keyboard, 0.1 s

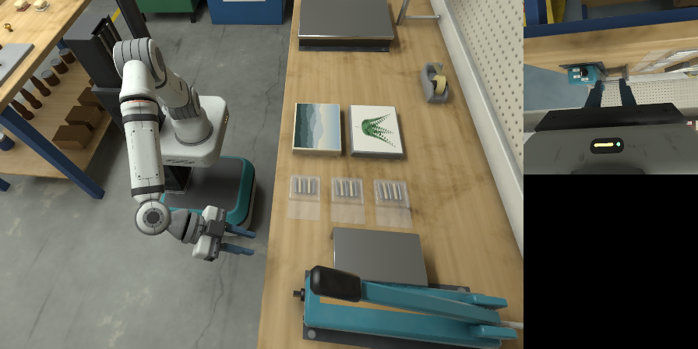R -73 650 216, 86 49 -10, 12 0 99, 30. Camera 1616, -6 85 53, 100 7 0

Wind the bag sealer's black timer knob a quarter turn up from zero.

> d4 f11 s20 l4
